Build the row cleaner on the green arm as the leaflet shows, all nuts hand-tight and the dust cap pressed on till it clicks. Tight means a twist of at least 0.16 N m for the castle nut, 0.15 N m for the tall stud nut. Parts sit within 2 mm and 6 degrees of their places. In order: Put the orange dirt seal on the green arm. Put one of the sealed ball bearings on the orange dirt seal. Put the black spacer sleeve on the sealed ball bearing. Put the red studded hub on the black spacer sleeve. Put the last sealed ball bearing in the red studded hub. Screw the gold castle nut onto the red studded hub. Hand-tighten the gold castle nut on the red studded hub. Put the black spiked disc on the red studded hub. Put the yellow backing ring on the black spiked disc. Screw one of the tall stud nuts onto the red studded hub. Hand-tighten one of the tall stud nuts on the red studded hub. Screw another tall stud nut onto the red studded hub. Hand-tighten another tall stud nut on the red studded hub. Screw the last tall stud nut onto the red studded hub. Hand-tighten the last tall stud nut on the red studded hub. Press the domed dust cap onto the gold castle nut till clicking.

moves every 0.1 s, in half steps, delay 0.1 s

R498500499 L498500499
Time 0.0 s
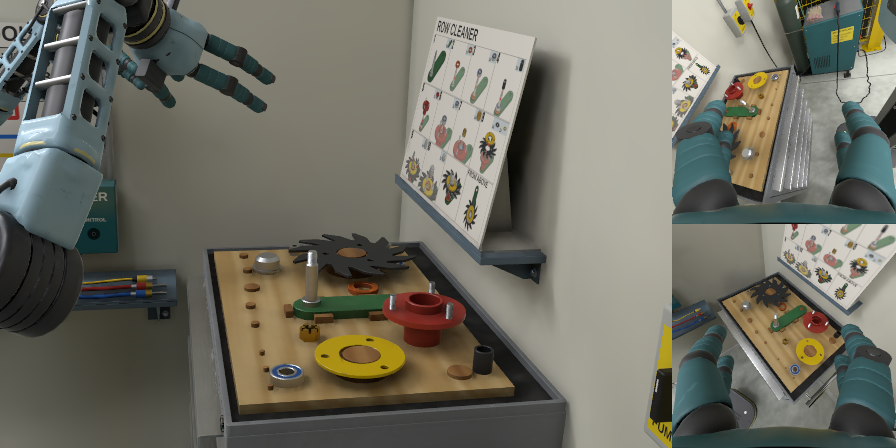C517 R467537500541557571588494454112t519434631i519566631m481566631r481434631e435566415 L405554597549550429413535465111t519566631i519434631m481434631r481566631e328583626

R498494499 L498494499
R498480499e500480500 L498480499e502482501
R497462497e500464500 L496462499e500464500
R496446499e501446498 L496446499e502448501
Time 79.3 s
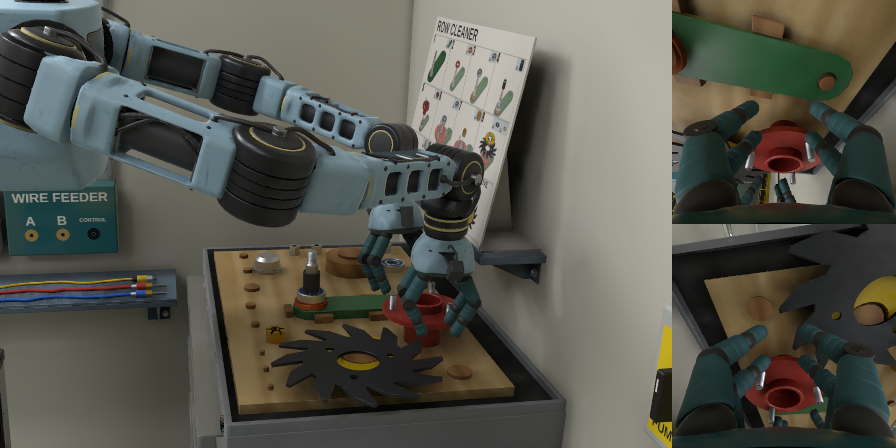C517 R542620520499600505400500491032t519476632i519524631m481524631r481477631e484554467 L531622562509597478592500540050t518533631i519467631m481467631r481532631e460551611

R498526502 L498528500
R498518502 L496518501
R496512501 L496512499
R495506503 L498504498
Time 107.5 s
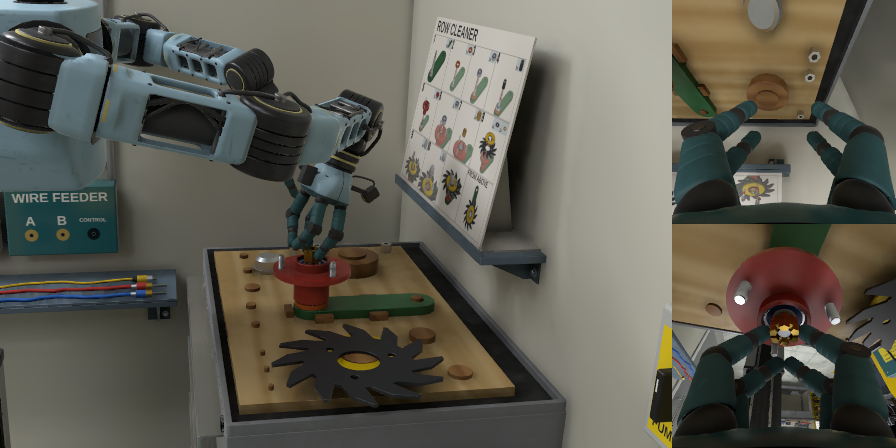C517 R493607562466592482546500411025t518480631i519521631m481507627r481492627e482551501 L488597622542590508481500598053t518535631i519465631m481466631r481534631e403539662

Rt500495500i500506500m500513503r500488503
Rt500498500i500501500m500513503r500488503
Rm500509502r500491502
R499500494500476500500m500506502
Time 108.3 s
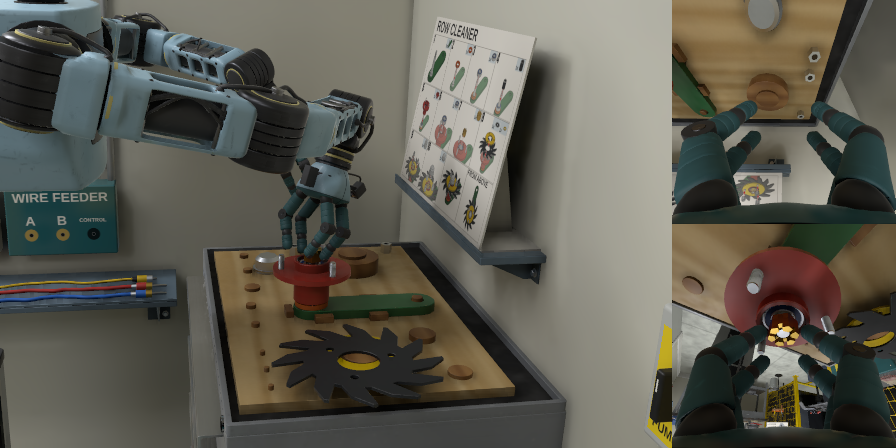C517 R494607561474592472573500432033t518476631i519525631m481524631r481476631e481550505 L488597622542590508481500598053t518535631i519465631m481466631r481534631e403539662

R510496492500364500500
R511496494500364500500
R511498496500364500500
R510498500498366500500e516470473
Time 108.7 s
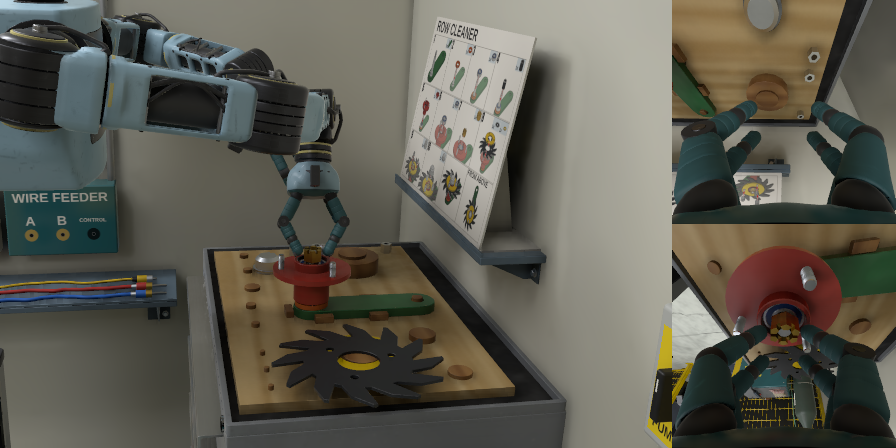C517 R497607560508593463598499519033t518476631i519525631m481524631r481476631e482545505 L488597622542590508481501598053t518535631i519465631m481466631r481534631e403539662

R509498504498366500500
R507498507498366500500
R504498509500364500500
R502498509500364502500e518476434
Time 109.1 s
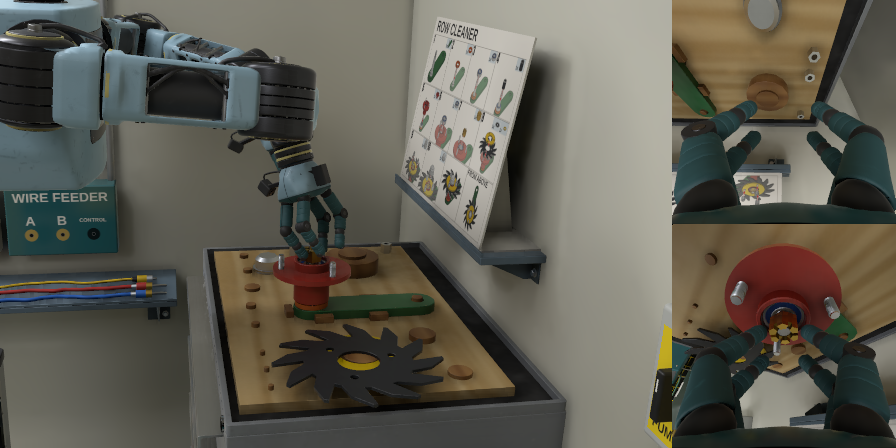C517 R500607562533592480552500585033t518476631i519525631m481524631r481476631e485540499 L488597622542590508481501598053t518535631i519465631m481466631r481534631e403539662

R500498510500364502500e516472434
R496500509500366500500e512476429 Le502498500
R494500509500366500500e509482428
R492496509500364500500e505488427
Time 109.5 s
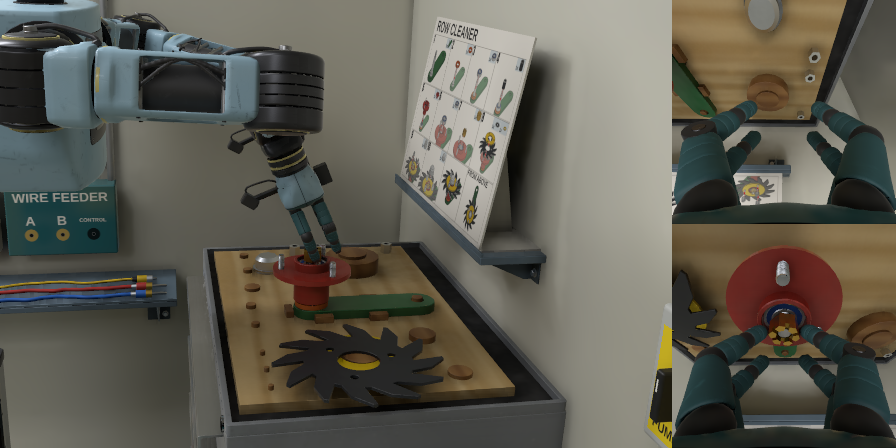C517 R500607564537592511471500596033t518476631i519524631m481524631r481475631e488536487 L488597622542590508481501598053t518535631i519465631m481466631r481534631e403539662

R490498508500364500500e503490437
R489498506500364500500
R487498503500366500500
R487498502502366502500
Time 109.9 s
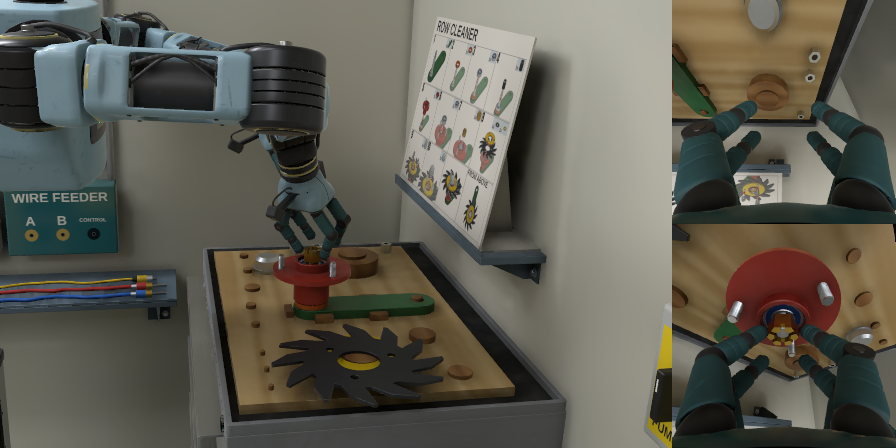C517 R498607567517593534409501542033t518476631i519524631m481524631r481475631e489534476 L488597622542590508481501598053t518535631i519465631m481466631r481534631e403539662

R488498500502364502500
R487498495502364500500
R485500493502362500500
R485500493502374500500e499526547
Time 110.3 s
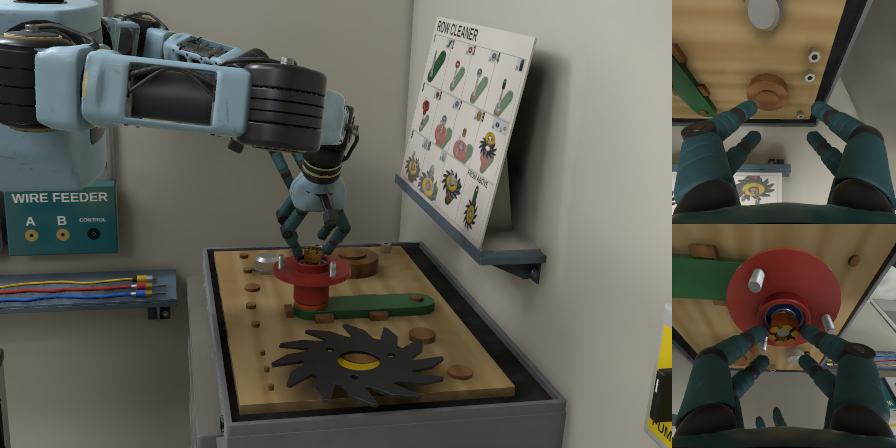C517 R495607567486593535407500462033t518476631i519524631m481524631r481475631e488538474 L488597622542590508481500598053t518535631i519465631m481466631r481534631e403539662

R489498492502398500500e500512551
R491498494500430500500t500510500i500490500m500495500r500511500e498508540
R495498495500464500500e499502524
Rt500505500i500495500m500495500r500505500
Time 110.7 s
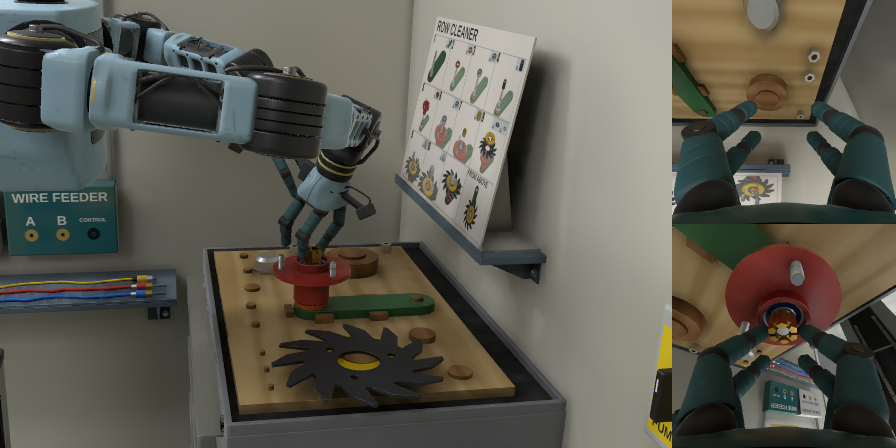C517 R493607566468592521444500417025t518480631i519521631m481522631r481479631e488541481 L488597622542590508481500598053t518535631i519465631m481466631r481534631e403539662

Rt500499500i500500499m500495500r500504500
R497500495t500499499i500500499m500495500
Rt500505498i500494498m500497499r500503499
Rt500511497i500486496m500491496r500510496
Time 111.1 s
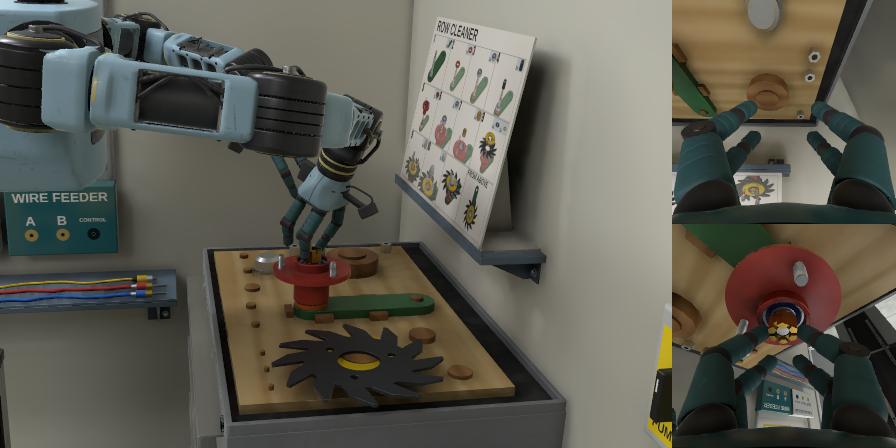C517 R493607565468592521446500416025t518479632i519520631m481517631r481485631e488541482 L488597622542590508481500598053t518535631i519465631m481466631r481534631e403539662

Rt500516495i500480493m500485493r500516493
R500500498500522500500t500516495i500479492m500484493r500516493
R502500500500564498500
R506500501500602498500m500493497
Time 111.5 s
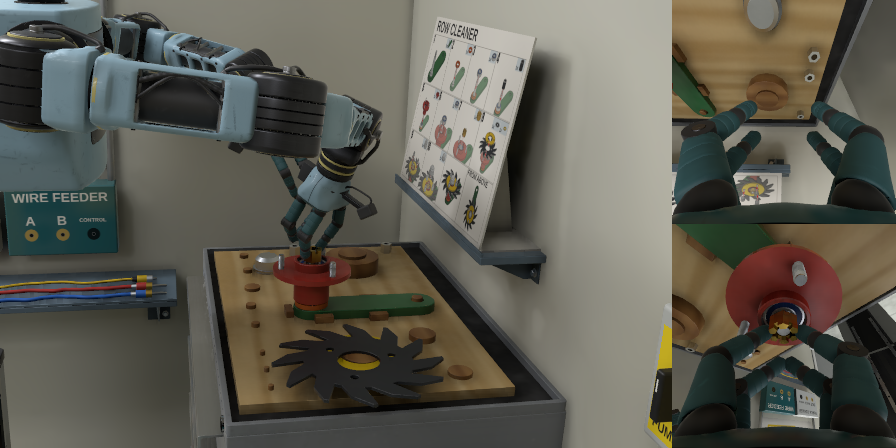C517 R493607566468592521443500418021t518481631i519519631m481507627r481495627e488541482 L488597622542590508481501598053t518535631i519465631m481466631r481534631e403539662

R508500502500622500500e501478455
R510500500502628500500e501468467
R511500498502628500500e501464486
R511500496502628500500e502468498
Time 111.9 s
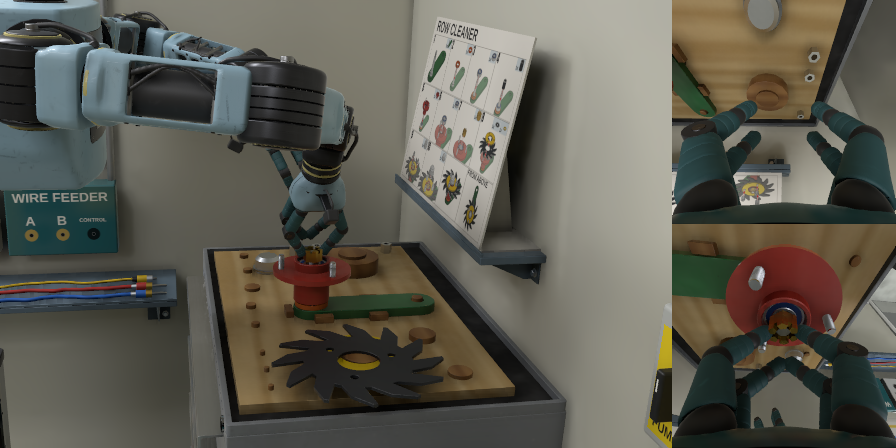C517 R495607567490593536404501471021t518481631i519518631m481507627r481495627e488538474 L488597622542590508481501598053t518535631i519465631m481466631r481534631e403538662

R510500492502628500500e501472515
R508500489502628500500
R509500487502628500500
R507500487500628500500
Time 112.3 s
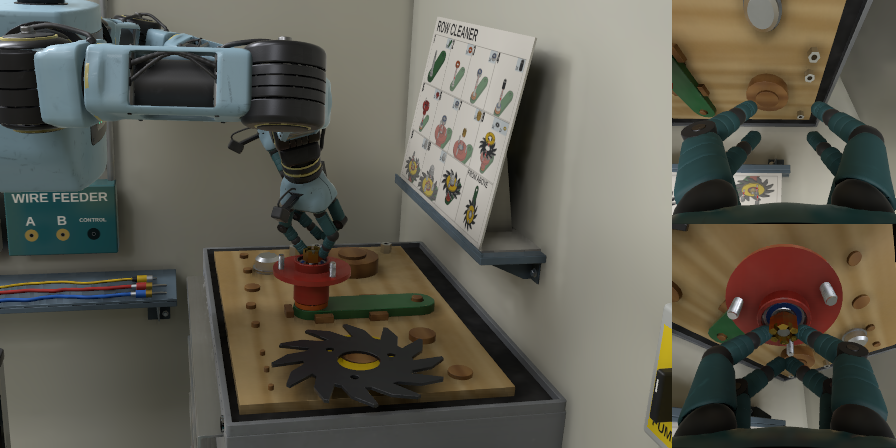C517 R498607567518593533411500547021t518481631i519519631m481507627r481495627e489532475 L488597622542590508481501598053t518535631i519465631m481466631r481534631e403539662

R505500485500628498500
R501500484500630498500e494512570
R499500484500630498500e491514576
R497500483500628500500
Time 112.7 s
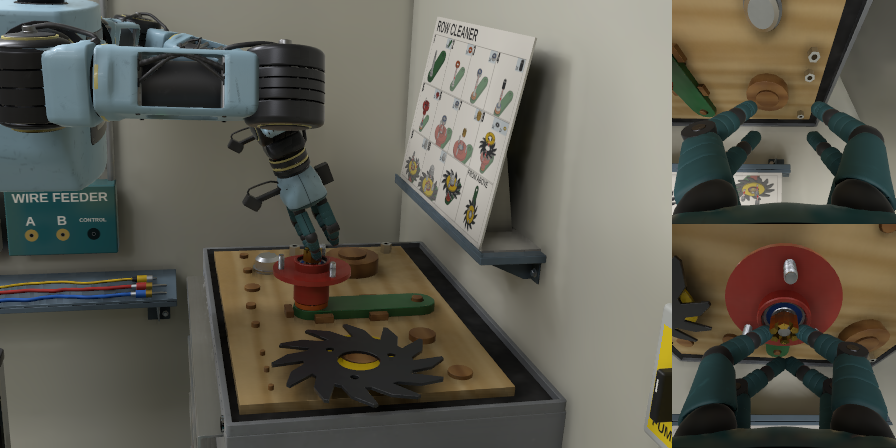C517 R500607565536592512470500595021t518482631i519519631m481507627r481495627e488534485 L488597622542590508481500598053t518535631i519465631m481466631r481534631e403539662

R495500483498628500500
R491500484498628500500
R489500485498628498500
R488500487500628498500e481526555
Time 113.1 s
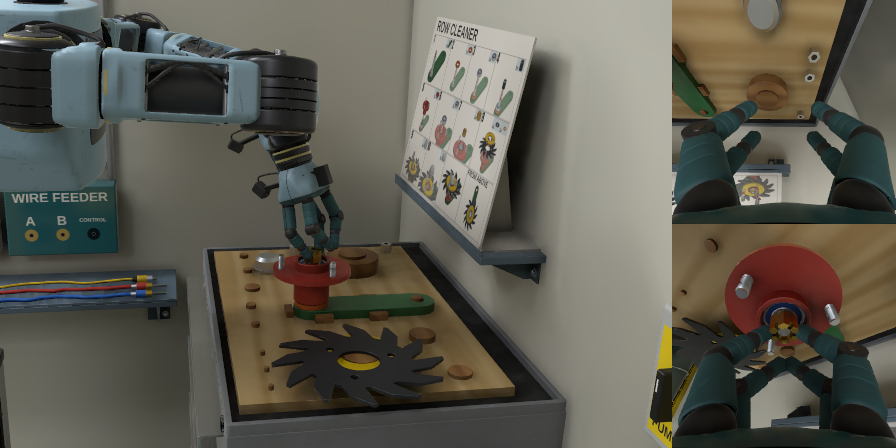C517 R500607562533593482547500588021t518482631i519519631m481507627r481495627e486538497 L488597622542590508481500598053t518535631i519465631m481466631r481534631e403539662

R486500489500628500500e481524545
R486500491500628500500e482524537
R485500495500626500500e484526527
R484500497500626500500e488524518
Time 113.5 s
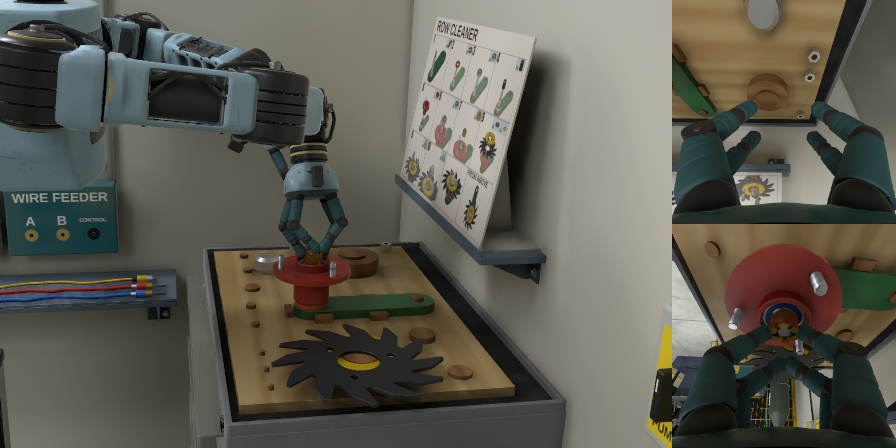C517 R497607560507592463598500519021t518482631i519519631m481507627r481495627e483543504 L488597622542590508481500598053t518535631i519465631m481466631r481534631e403539662

R484500499500626500500e493522505
R485502501500626500500e499520496
R487500503500626498500
R489500504500628500500
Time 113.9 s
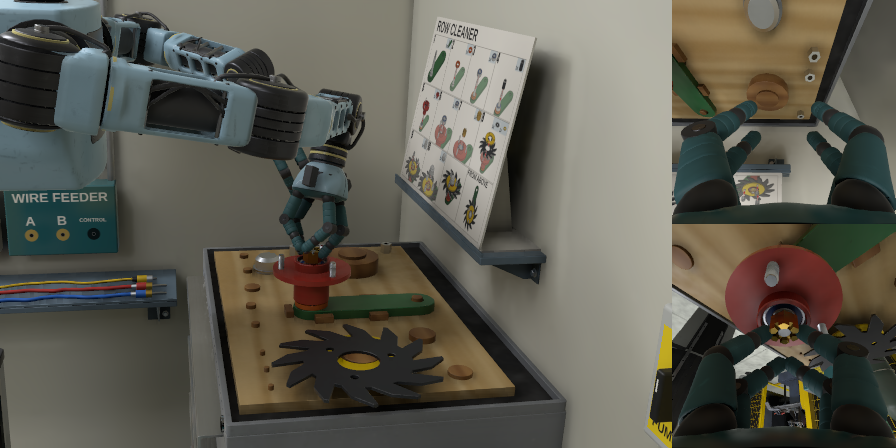C517 R494607560479592468583500445021t518482631i519519631m481507627r481495627e481547506 L488597622542590508481500598053t518535631i519465631m481466631r481534631e403538662

R491500506500628500500
R493500507500616500500
R495500505500594500500
R496500501500564500500e507510465
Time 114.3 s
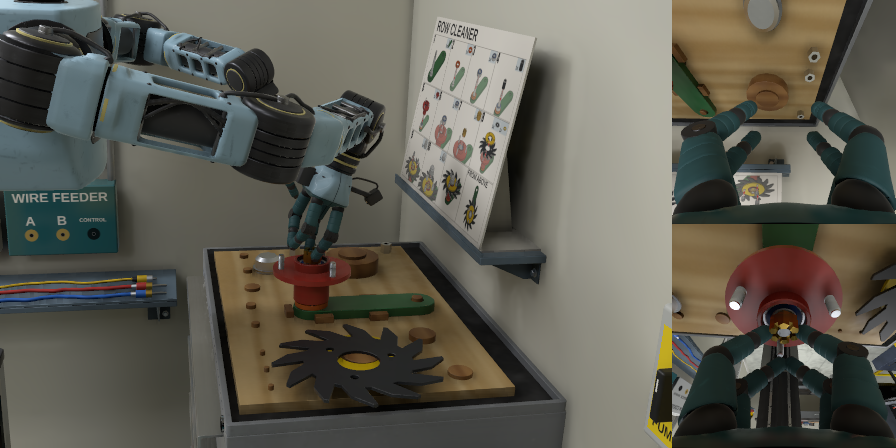C517 R493607563463593491524500403021t518482631i519519631m481507627r481495627e483551498 L488597622542590508481501598053t518535631i519465631m481466631r481534631e403539662

R498500500500534500500i499478491
hold
hold
R497500495502500500500
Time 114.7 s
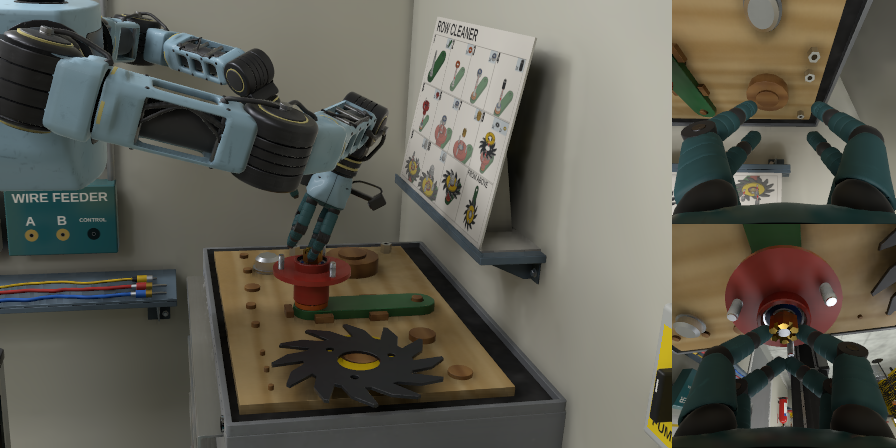C517 R493607563462593498503499400021t518482631i519519631m481507627r481495627e484552493 L488597622542590508481501598053t518535631i519465631m481466631r481534631e403539662

hold
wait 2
Rt500507497i500489496m500496498r500504498
Rt500501500i500501500m500501500r500501500
Rt500498500i500502500m500502500r500498500
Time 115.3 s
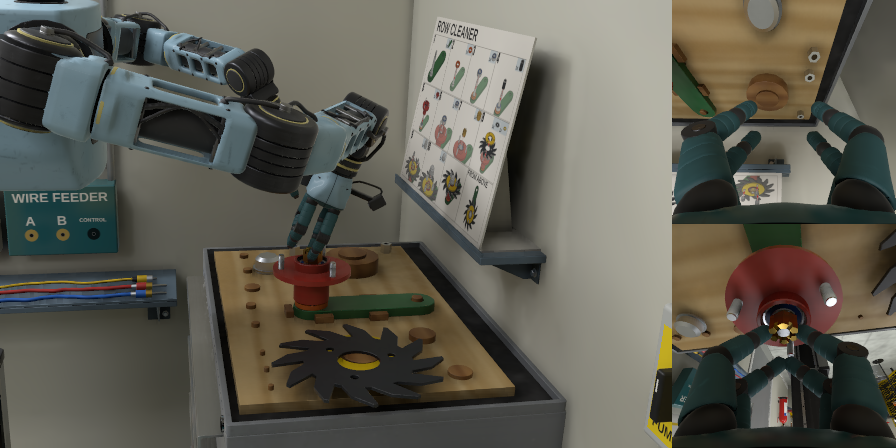C517 R493607563462593499503500400022t518481631i519519631m481507627r481495627e484553492 L488597622542590508481501598053t518535631i519465631m481466631r481534631e403539662

Rt500496500i500504500m500504500r500496500
Rt500494500i500507500m500509502r500487502
Rt500494500i500506500m500512503r500485503
Rt500498500i500502500m500511503r500486503
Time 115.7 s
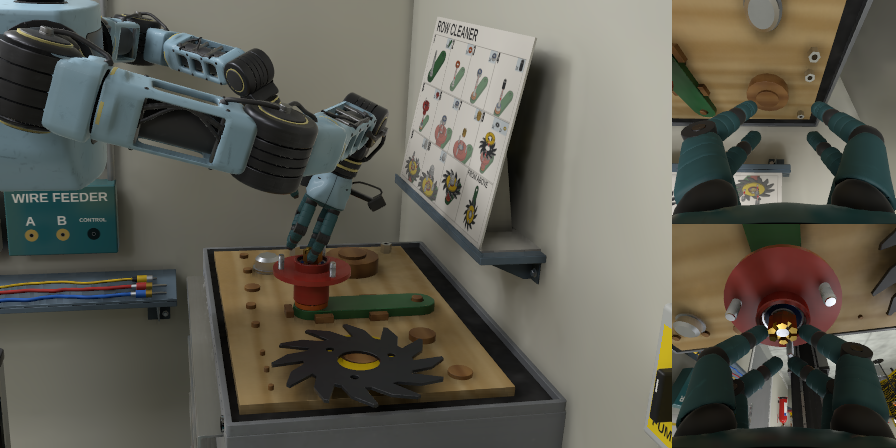C517 R492608563462593499503500400030t518477631i519522631m481511628r481491628e484553492 L488597622542590508481500598053t518535631i519465631m481466631r481534631e403539662

Rm500508502r500491502
R499498496500476500500t500502500m500505501r500495501
R500498492500430500500r500497501
R502498488500392500500
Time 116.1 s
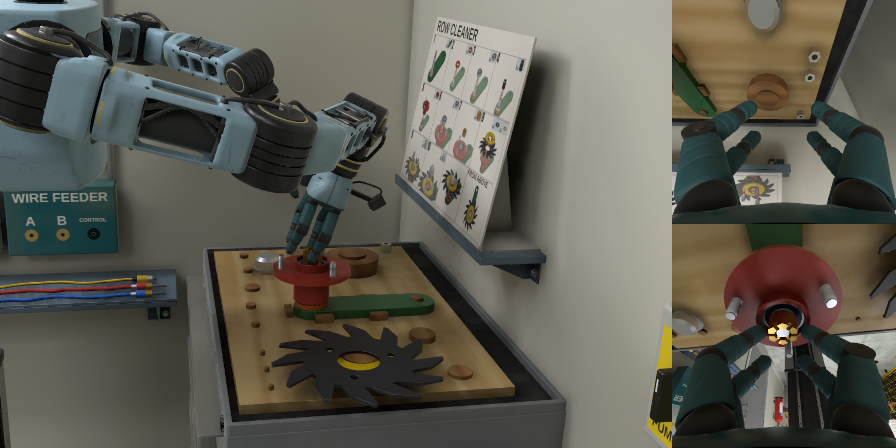C517 R493608563462592496511500401034t518475632i519525631m481523631r481477631e484553493 L488597622542590508481500598053t518535631i519465631m481466631r481534631e403539662

R503500486498370500500
R505498487498366498500m500501500r500499500e486472556
R507498487500364498500e492472541
R510498490500364498500e496472522
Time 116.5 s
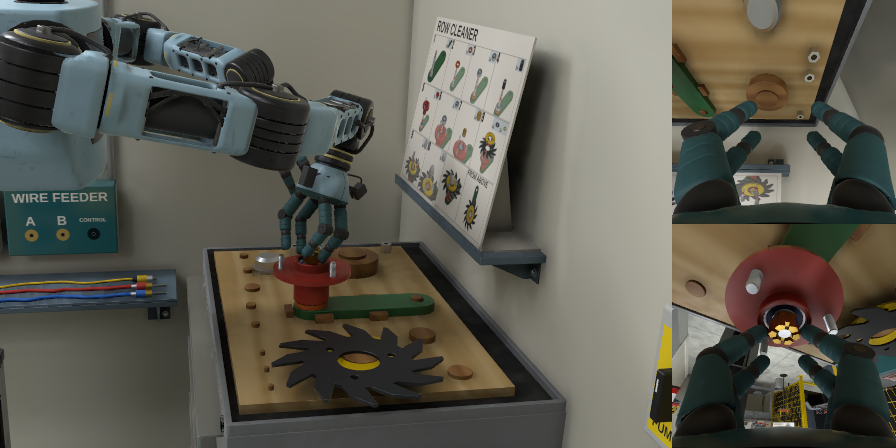C517 R494608561473592473570500429033t518476632i519525631m481524631r481476631e482549504 L488597622542590508481500598053t518535631i519465631m481466631r481534631e403539662

R510498492500364500500e500476510
R511498494498364500500e505478497
R513498498498364500500e511472488
R510498502498364500500
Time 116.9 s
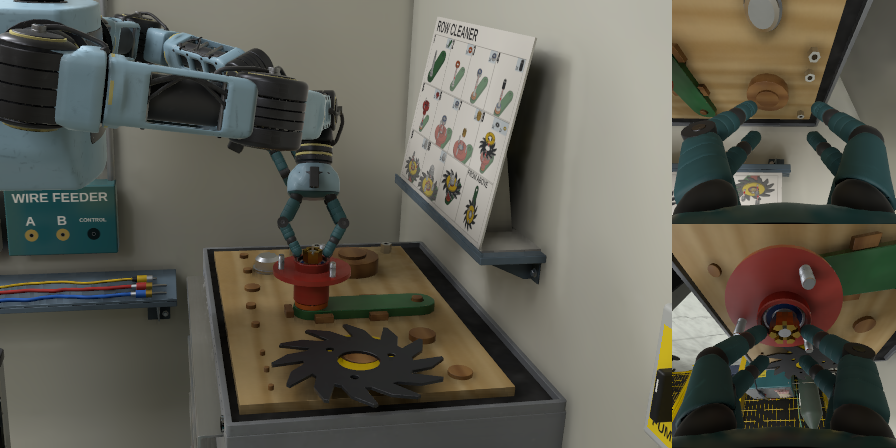C517 R497608560506592462599500515033t518476632i519525631m481524631r481475631e482544505 L488597622542590508481500598053t518535631i519465631m481466631r481534631e403538662

R509498504500364500500
R507498506500366500500
R505498507500366500500e519470449
R502498509498366500500 Le504496499
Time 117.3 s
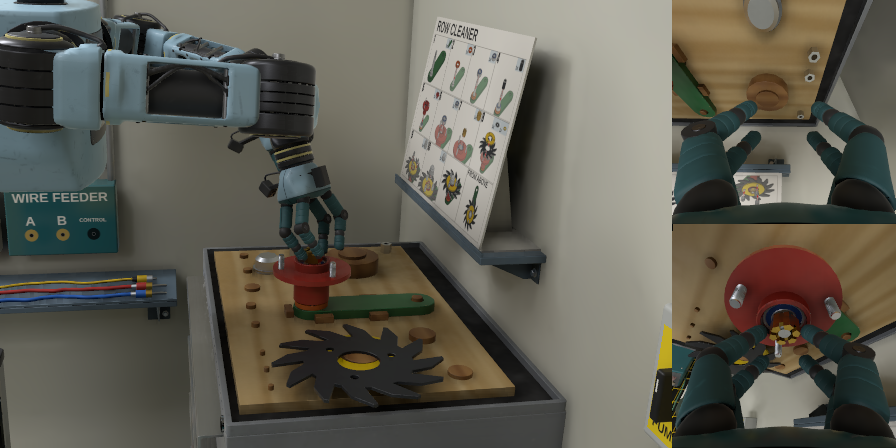C517 R500607561533592480555499584033t518476632i519525631m481524631r481475631e485540499 L488597622542590508481501598053t518535631i519465631m481466631r481534631e403539662

R500498510498364502500
R498498512498364502500
R494500509500364502500
R492500509500364500500
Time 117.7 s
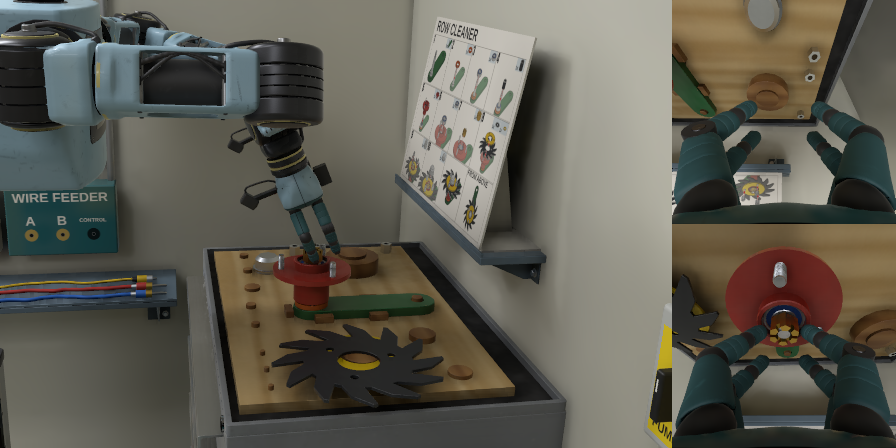C517 R500607564537592509474501597033t518476632i519525631m481524631r481475631e488534488 L488597622542590508481501598053t518535631i519465631m481466631r481534631e403538662

R491500506502364500500
R489498506500364500500
R489498504500366500500
R487498502502366500500
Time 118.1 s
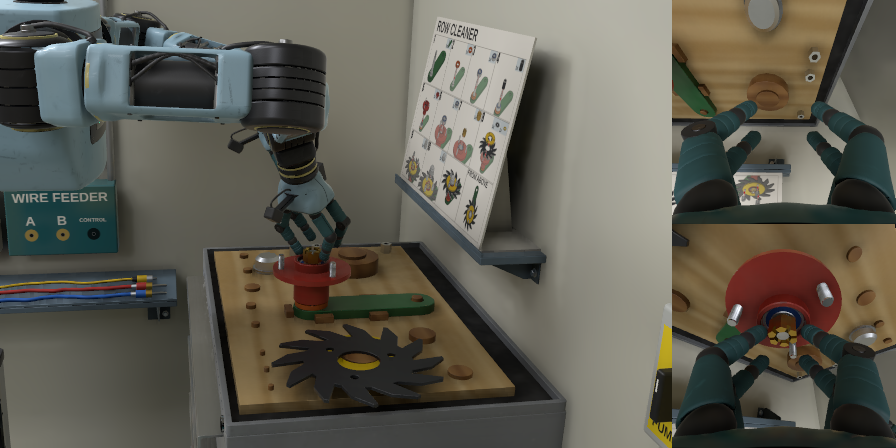C517 R498608567518593533411501545033t518476632i519525631m481524631r481475631e489533476 L488597622542590508481501598053t518535631i519465631m481466631r481534631e403538662

R486500499502364502500
R486498497502376502500e500528510
R488498498502398500500e500524520
R490498498502430500500t500506500i500489500m500490500r500511500e500518520
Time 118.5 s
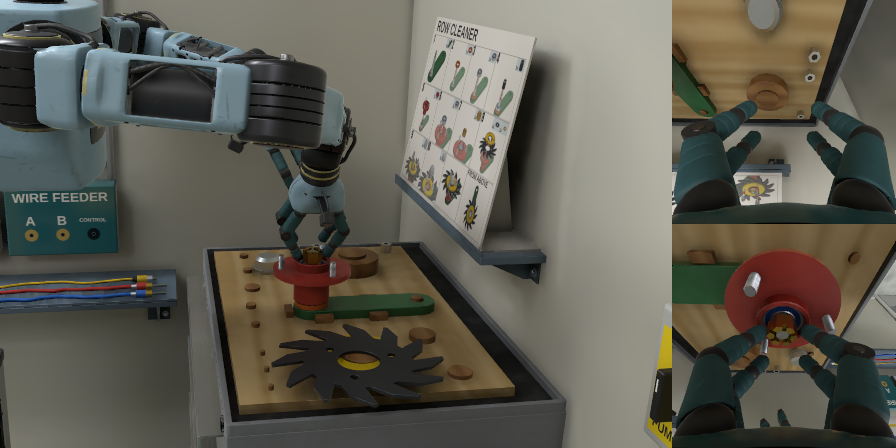C517 R495608567488593536405500469033t518476632i519525631m481524631r481475631e488537473 L488597622542590508481500598053t518535631i519465631m481466631r481534631e403538662

R493498496502462500500e500508510
Rt500506500i500494500m500495500r500505500e500506508
Rt500501499i500499499m500495500r500504500
Rt500507498i500491497m500495498r500506498
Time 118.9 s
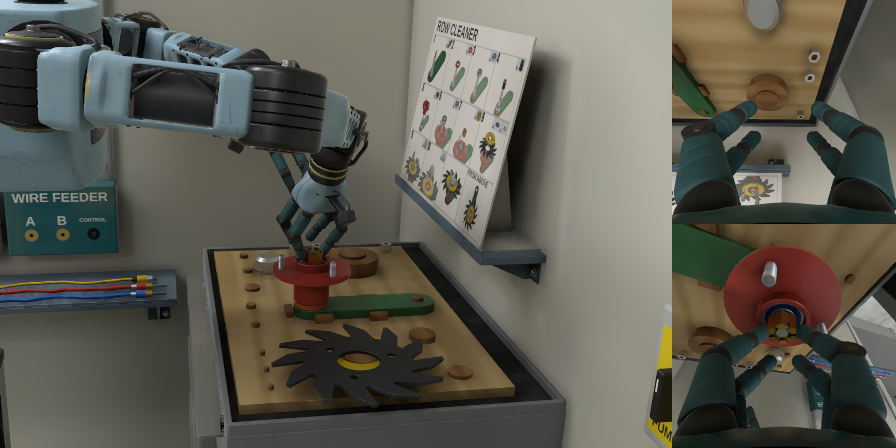C517 R494607567480592533415500448024t518479632i519519632m481517631r481484631e488539476 L488597622542590508481501598053t518535631i519465631m481466631r481534631e403538662

Rt500512496i500483494m500487495r500513495
Rt500516494i500478491m500483492r500517492
Rm500487494
R500498498500524498500r500508496
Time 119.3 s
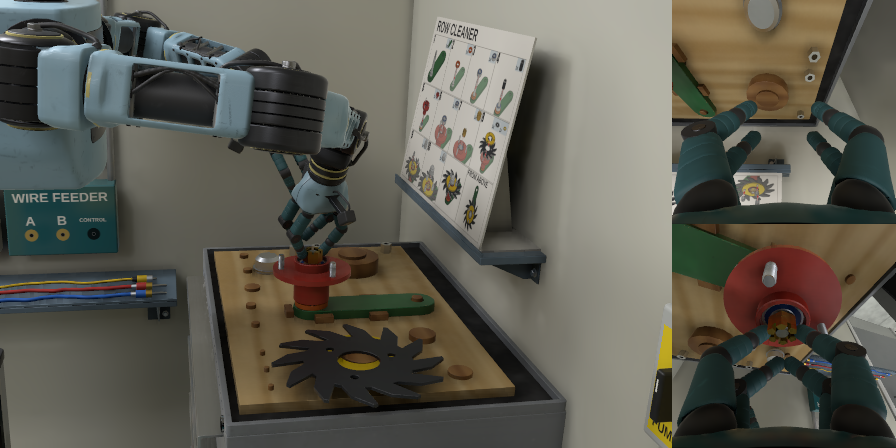C517 R494608567480592533415500448021t518480631i519517631m481506627r481494627e488539476 L488597622542590508481501598053t518535631i519465631m481466631r481534631e403538662

R504498499500566498500
R509498498500602498500m500493497e501466484
R511498496500622500500
R511498494502628500500
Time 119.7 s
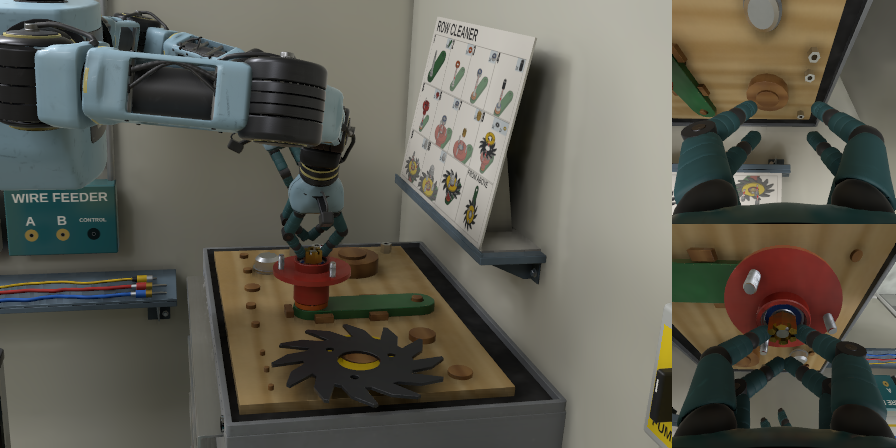C517 R495608567492593537403501477021t518480631i519518631m481506627r481494627e488536474 L488597622542590508481501598053t518535631i519465631m481466631r481534631e403538662

R510498492502628500500
R508498489502628500500
R509500487500628500500e500494549
R505500485500630500500
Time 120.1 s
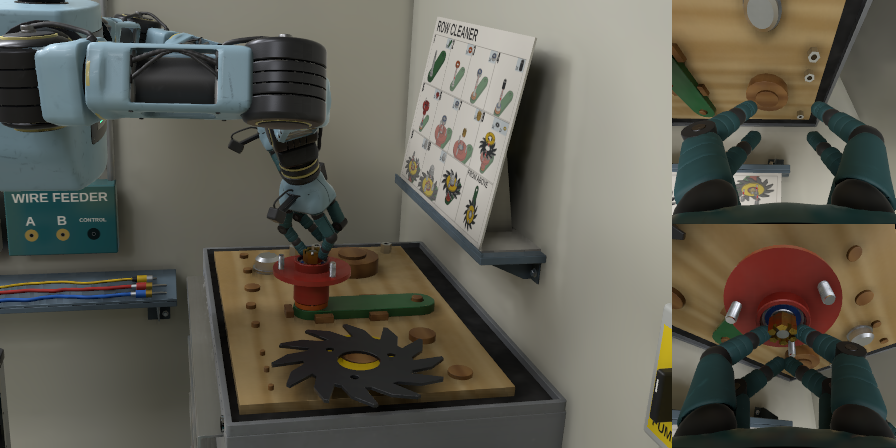C517 R499608567523592531420500560021t518480631i519518631m481506627r481494627e489532476 L488597622542590508481501598053t518535631i519465631m481466631r481534631e403538662

R503498484498630498500
R502498482498630498500
R500498482498628500500e489522575
R496500481500628500500e488520571
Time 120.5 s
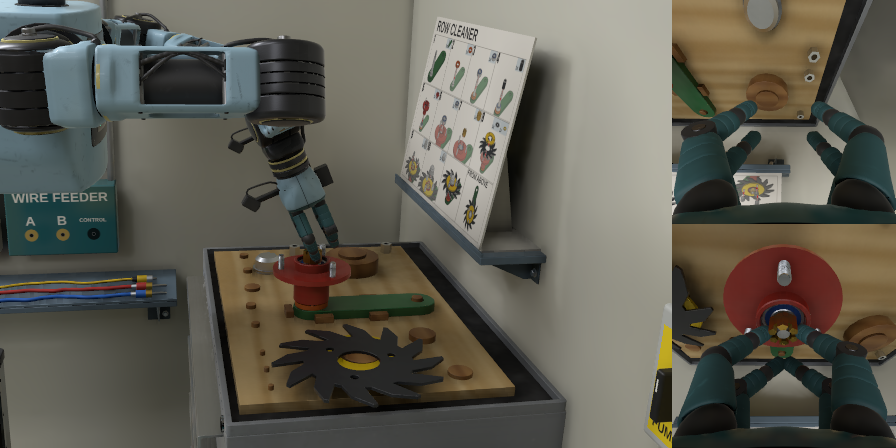C517 R500608564538592505487500599021t518481631i519518631m481506627r481494627e488533487 L488597622542590508481500598053t518535631i519465631m481466631r481534631e403539662

R493500482500628500500t501513496 Le504496499
R489498483498628500500
R489498485498628500500
R486500487498628500500
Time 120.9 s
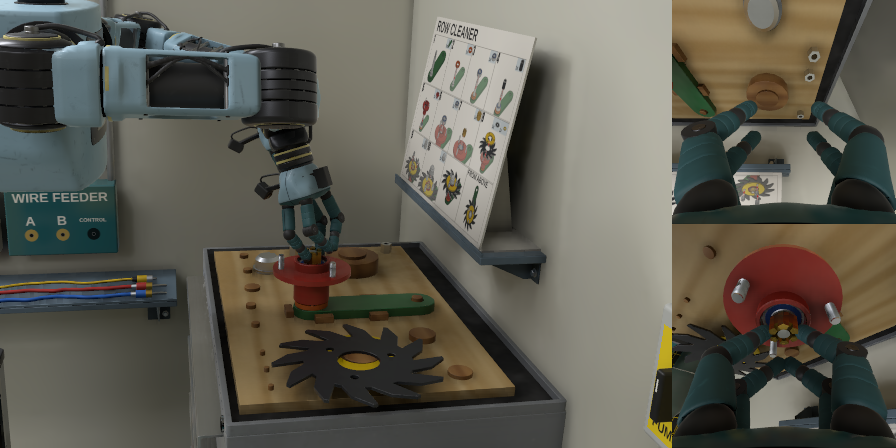C517 R500608561530593477561500579021t519481631i519519631m481506627r481494627e486536498 L488597622542590508481500598053t518535631i519465631m481466631r481534631e403538662

R484500489500628500500
R483500492500628500500
R483500494500628500500
R482500496500628500500e491522514
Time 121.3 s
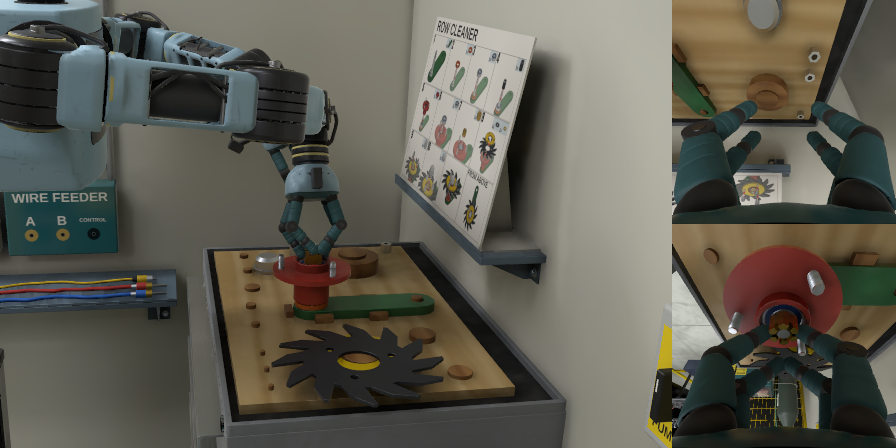C517 R497608560505593462599500513021t519481631i519519631m481506627r481494627e483542505 L488597622542590508481500598053t518535631i519465631m481466631r481534631e403538662

R484500499500628500500e496518499
R485500503500628500500e501518486
R487500505500626500500e506520473
R489500504500614500500
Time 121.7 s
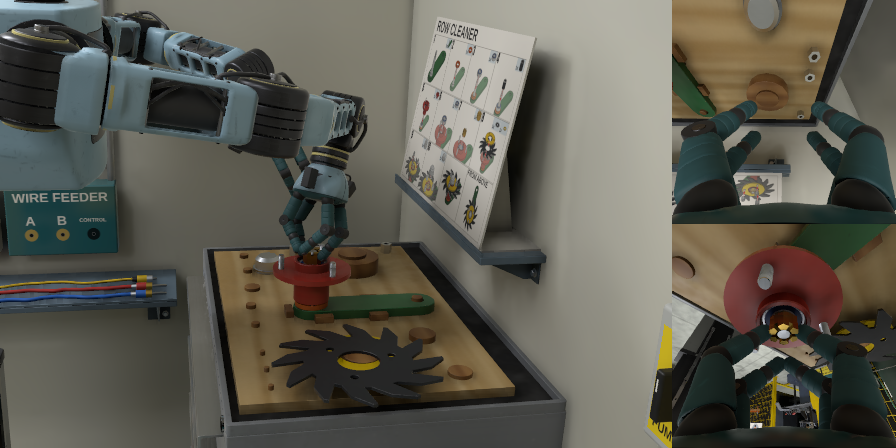C517 R494608560477593470579500438021t519481631i519519631m481506627r481494627e482546505 L488597622542590508481500598053t518535631i519465631m481466631r481534631e403538662

R491500504500594500500
R493500503500564500500
R496500499500534500500
hold
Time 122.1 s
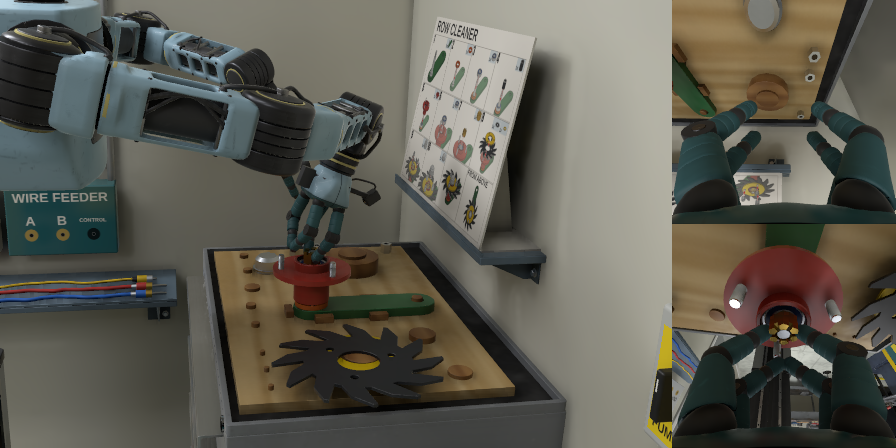C517 R493608562465593486536500407021t519481631i519518631m481506627r481494627e483549499 L488597622542590508481501598053t518535631i519465631m481466631r481534631e403538662

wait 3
Rt500506498i501488496m500497498r500504498
Rt500501500i500501500m500501500r500501500
Rt500498500i500502500m500502500r500498500
Rt500496500i500504500m500504500r500496500
Rt500494500i500506500m500510502r500488502
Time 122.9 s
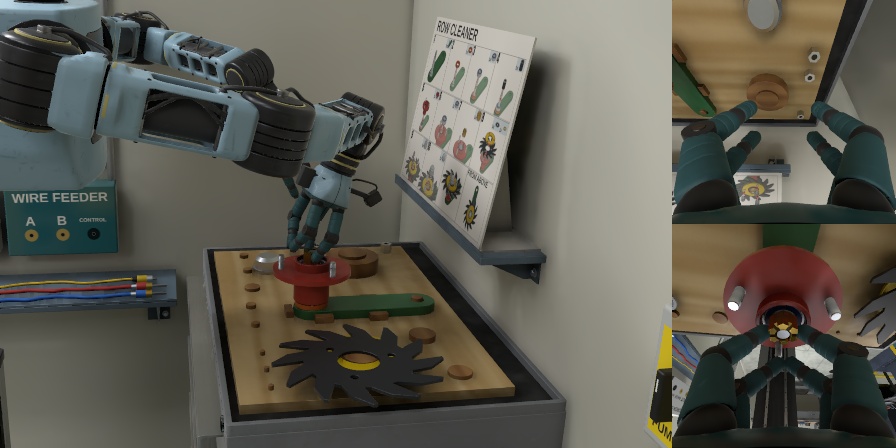C517 R493608562464593487534500406024t519480631i519519632m481508627r481494627e484550498 L488597622542590508481500598053t518535631i519465631m481466631r481534631e403538662

Rt500494500m500513503r500486503
Rt500497500i500504500m500512503r500487503
Ri500504500m500509502r500491502
Rt499498500
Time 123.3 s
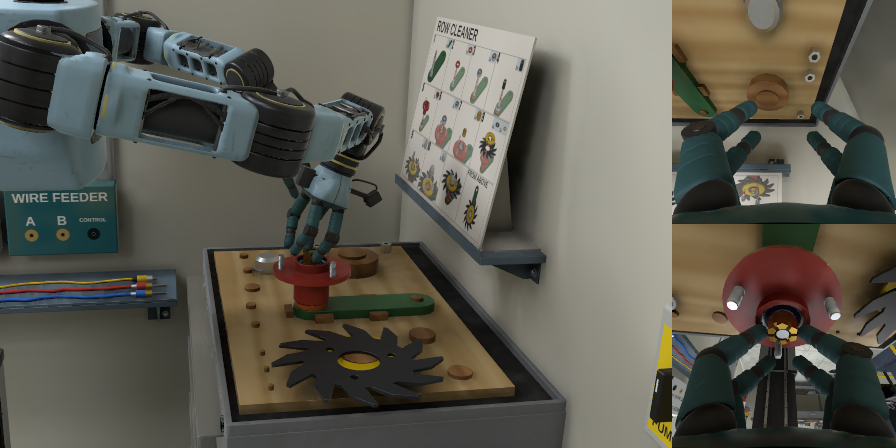C517 R493608562464593487534500406031t519476631i519523631m481519630r481481630e484550498 L488597622542590508481500598053t518535631i519465631m481466631r481534631e403538662

Rr500497501
R498498498500476500500i500500499
R500498492500432500500t500498500i500499500
R502498488500392500500r500499500
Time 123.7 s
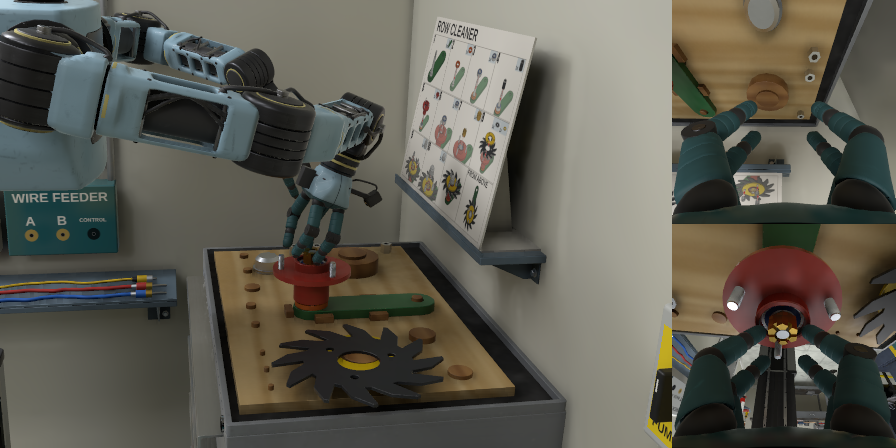C517 R493608562465592486537500407035t518474631i519525631m481523631r481476631e484550499 L488597622542590508481500598053t518535631i519465631m481466631r481534631e403538662

R506498489500370500500t500500501m500501500e487476544
R508498489500364500500t500502500i500497499m500497499r500504499e493470535
R510498492498364500500t500506499i500491498m500492498r500510498
R511498494498364500500t500502500i500499500m500501500r500499500
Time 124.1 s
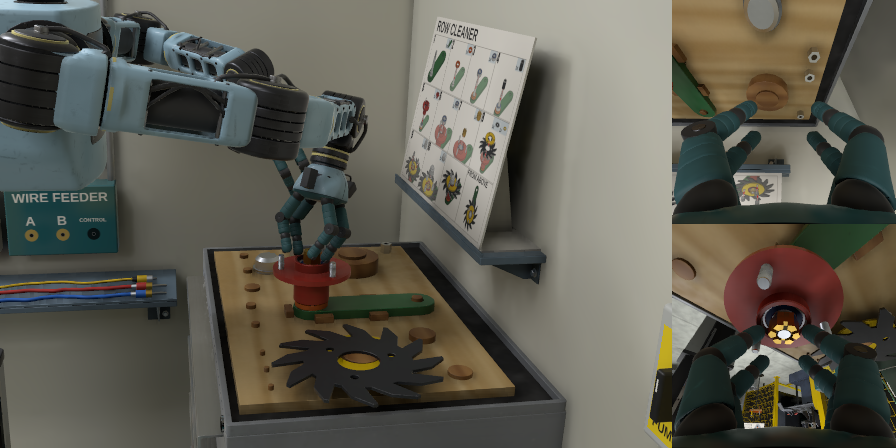C517 R495608560483593466589500454036t518474631i519526631m481524631r481476631e482546506 L488597622542590508481500598053t518535631i519465631m481466631r481534631e403538662

R511498496500364500500m500503501
R510496500500364500500
R510498502500364500500e516470471
R509498506498364500500r500499500e516466460
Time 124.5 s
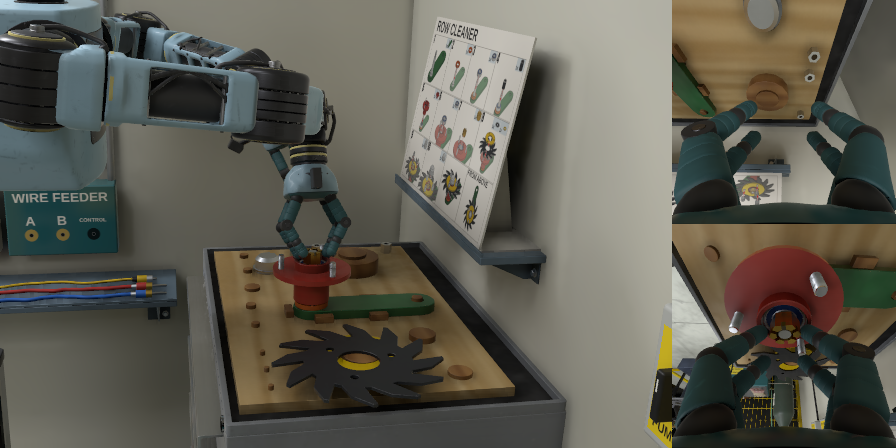C517 R497608560510592463597500526032t518476631i519524631m481523631r481477631e483542504 L488597622542590508481501598053t518535631i519465631m481466631r481534631e403538662

R507498507498366500500e518466453 Le502504498
R504498509500366500500e518472442
R500500508500366500500e518474434
R498498510500364502500e514476433
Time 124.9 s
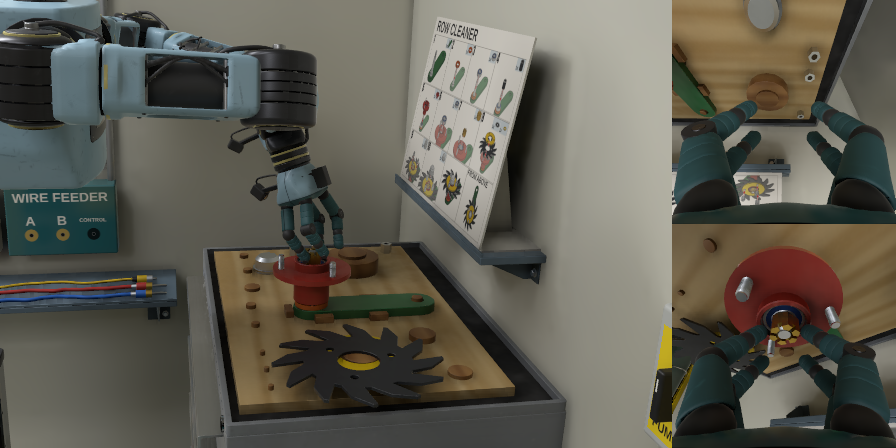C517 R500608562536592486536500593033t518476631i519525631m481524631r481475631e486536496 L488597622542590508481501598053t518535631i519465631m481466631r481534631e403538662

R496500509498364502500e511480427
R494498509500364500500e507482426
R490500508500364500500 Le504500499
R489498506500366500500
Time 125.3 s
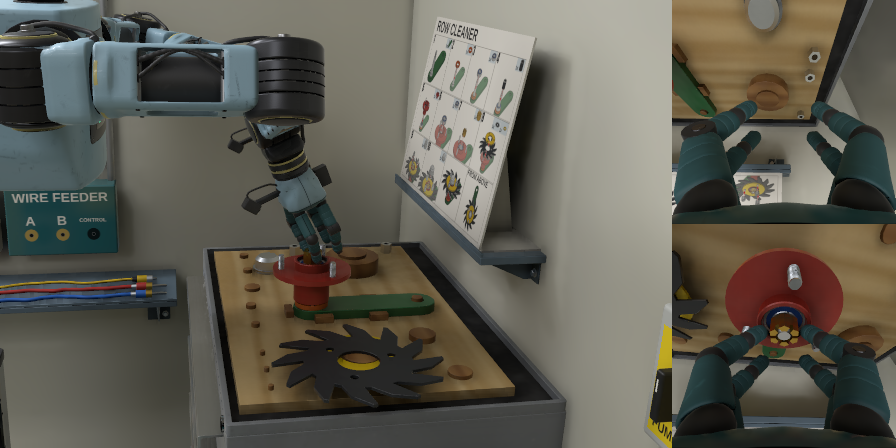C517 R500608565534592517455501589033t518476631i519525631m481524631r481475631e488532484 L488597622542590508481501598053t518535631i519465631m481466631r481534631e403539662

R489498504500366500500
R489498502502366500500
R487498502502364500500
R486498499502364500500
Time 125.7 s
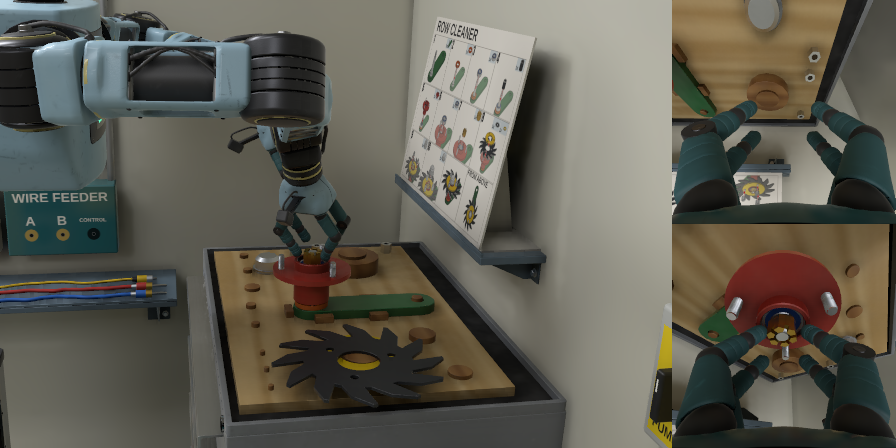C517 R497608567511593536404501527033t518476631i519525631m481524631r481475631e488531475 L488597622542590508481501598053t518535631i519465631m481466631r481534631e403538662

R487498495500364500500
R487498495502374500500
R487498493502396502500
R489500494502430500500t500506500i500489500m500490500r500511500e499514533
